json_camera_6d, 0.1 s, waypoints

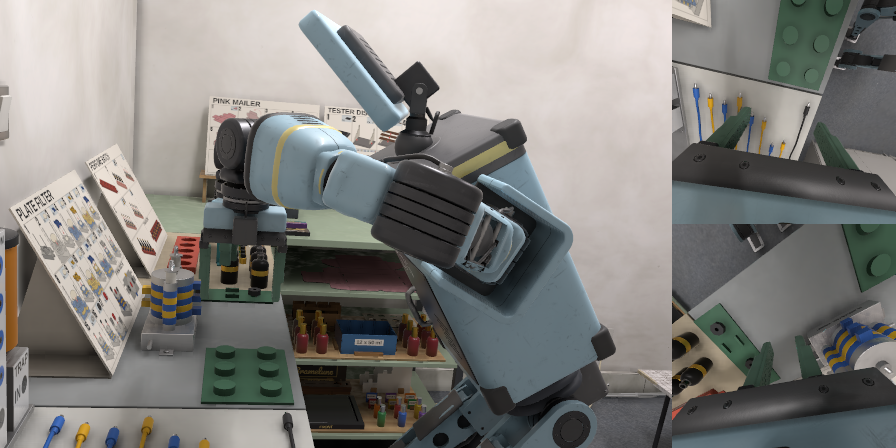R -214 66 1359, -9 98 20, -16 18 -97, 32. L -135 95 966, -9 98 20, 99 6 15, 88. Base. Camera 484, 9 -98 -20
{"right": {"position": [-0.214, 0.066, 1.359], "rotation": [0.983, 0.121, -0.140, -0.161, 0.181, -0.970], "gripper": 0.032}, "left": {"position": [-0.135, 0.095, 0.966], "rotation": [-0.139, -0.209, 0.968, 0.986, 0.057, 0.154], "gripper": 0.088}, "base": [0.000, 0.000, 0.000]}

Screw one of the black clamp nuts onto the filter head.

{"right": {"position": [-0.199, 0.077, 1.414], "rotation": [0.993, 0.100, -0.056, -0.075, 0.198, -0.977], "gripper": 0.037}, "left": {"position": [-0.135, 0.095, 0.967], "rotation": [-0.138, -0.213, 0.967, 0.987, 0.054, 0.153], "gripper": 0.088}, "base": [0.000, -0.001, 0.000]}
